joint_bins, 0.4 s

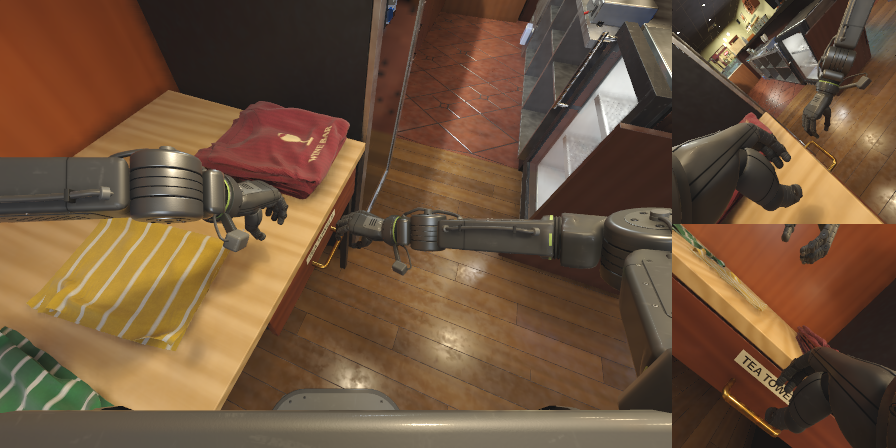R joints 68 42 -108 97 21 1 46, 486 -27 755, 17 38 -91, 38 82 42, 27, tips 13 19 105, 18 59 106, 3 59 106, -11 60 102, -24 61 92. L joints 99 59 -105 140 57 -58 57, 404 114 930, 0 0 -100, -83 56 0, 29, tips 12 -18 104, 17 -60 105, 3 -60 105, -11 -61 102, -23 -62 92. Torso joints 669. Base. Head 0 54. Camera 126 0 1329, 58 0 -81, 0 -100 0

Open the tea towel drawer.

113 111 134 101 125 138 122 87 128 128 128 128 128 128 128 128 128 128 128 128 128 128 128 128 128 128 128 128 128 128 92 128 128 128 128 128 128 128 128 128 128 128 128 128 128 128 128 128 128 128 128 128
